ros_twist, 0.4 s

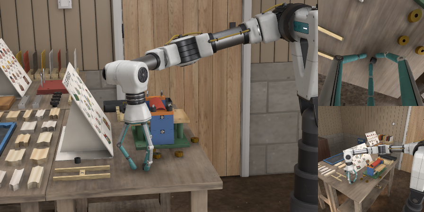R 607 68 13, -6 0 -100, -100 7 6, 34, tips 0 -24 199, 20 12 199, -21 11 199. Base. Camera 754 1628 588, -13 -96 -24, -99 14 -2

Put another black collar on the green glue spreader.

twist: {linear: {x: 0.000, y: 0.000, z: 0.000}, angular: {x: 0.00, y: 0.00, z: 0.00}}
gripper: {position: 0.015}
thumb: {thumb_x: 0.000, thumb_y: 0.029, thumb_z: 0.000}
index: {index_x: -0.023, index_y: -0.016, index_z: 0.000}
middle: {middle_x: 0.026, middle_y: -0.012, middle_z: 0.000}
cmd_vel: {linear: {x: 0.000, y: 0.000}, angular: {z: 0.000}}
